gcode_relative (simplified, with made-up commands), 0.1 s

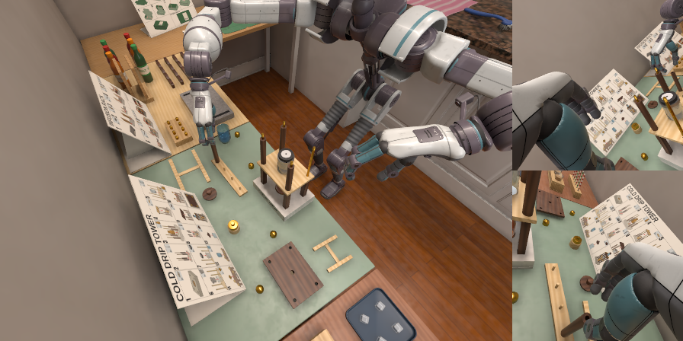R 792 -71 186, 0 1 -100, 64 77 1, 40, tips 22 28 153, 34 88 155, 9 88 155. L 630 453 394, 28 -19 -94, -77 54 -34, 69, tips 21 -13 153, 29 -102 155, 5 -103 155. Base. Camera 1012 571 861, -31 -48 -82, -81 59 -4

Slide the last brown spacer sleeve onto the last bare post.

T1 G91 G1 X0.7 Y-0.6 Z-0.2 A0.0 B0.0 C0.0 S39.9
T2 G91 G1 X0.0 Y0.0 Z0.0 A0.0 B0.0 C0.0 S69.1
